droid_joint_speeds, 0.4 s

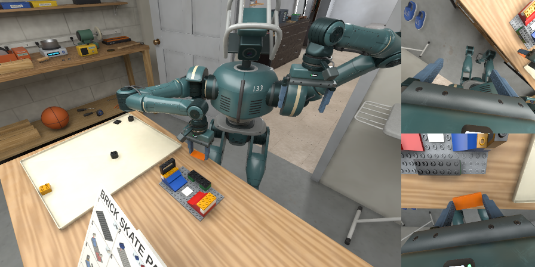R joints 95 44 -86 129 -82 94 101, 329 -131 73, -1 0 -100, -27 -96 0, 63. L joints -18 135 63 110 -37 101 -122, 296 193 320, 0 0 -100, 0 -100 0, 110. Torso joints 265. Base. Camera 907 28 626, -77 -20 -60, -25 97 0

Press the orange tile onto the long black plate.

[0.00, 0.00, 0.00, 0.00, 0.00, 0.00, 0.00, 0.51, 0.00, 0.00, 0.00, 0.00, 0.00, 0.00, 0.00, 0.00, 0.000, 0.039, 0.067, 0.000]
